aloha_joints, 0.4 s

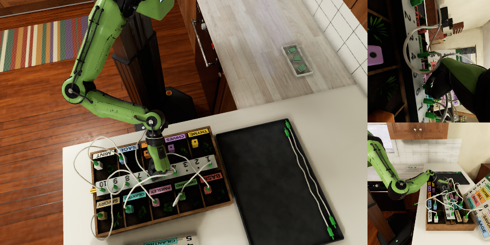R joints -15 57 108 -75 30, 396 -549 1041, -19 -64 -74, 95 -31 3, 0, tips 11 37 123, 16 58 127, 7 45 63, -10 43 56. Torso joints 873. Base. Camera 621 -653 1934, -24 36 -90, 86 52 -2
[-0.260, 1.002, 1.891, -1.301, 0.521, 0.00, 0.011, 0.037, 0.123, 0.016, 0.058, 0.127, 0.007, 0.045, 0.063, -0.010, 0.043, 0.056, 0.873, 0.000, 0.000, 0.000]

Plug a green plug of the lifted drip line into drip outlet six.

[-0.263, 0.981, 1.844, -1.265, 0.509, 0.00, 0.019, 0.066, 0.111, 0.023, 0.023, 0.109, 0.006, 0.045, 0.063, -0.010, 0.042, 0.056, 0.872, 0.000, 0.000, 0.000]
